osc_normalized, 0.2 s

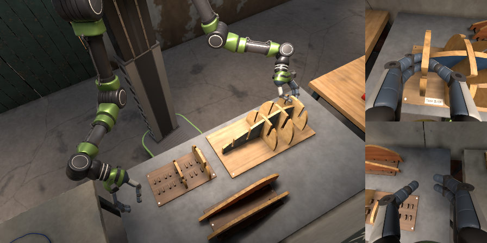R 545 -490 254, 70 -7 -71, -9 -100 0, 29, tips 0 -24 146, 12 22 147, -12 22 147. L 652 387 182, 77 -15 -61, -23 -97 -5, 6, tips 0 10 145, 12 -13 147, -12 -12 146. Base. Camera 857 -405 1044, -47 30 -83, 66 75 -11

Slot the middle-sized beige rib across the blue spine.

[0.000, 0.000, 0.000, 0.000, 0.000, 0.000, 0.53, 0.000, 0.000, 0.000, 0.000, 0.000, 0.000, 0.000, 0.000, 0.000, -0.002, -0.001, -0.106, 0.000, 0.000, 0.000, 1.00, 0.000, 0.000, 0.000, 0.000, 0.000, 0.000, 0.000, 0.000, 0.000, 0.000, 0.000, 0.000]
